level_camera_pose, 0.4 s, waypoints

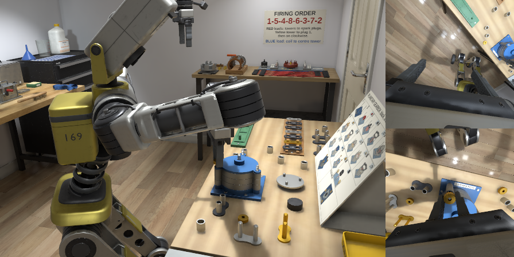R 64 442 912, 0 100 0, -16 0 99, 26. L -33 137 1342, 0 100 0, 24 0 -97, 110. Base. Camera 1366, -1 35 94, 100 3 0
R516611478500600500484500599026 L492534586500600500524500403110 B500500500

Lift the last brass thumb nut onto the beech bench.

R516610478500600500413500549000
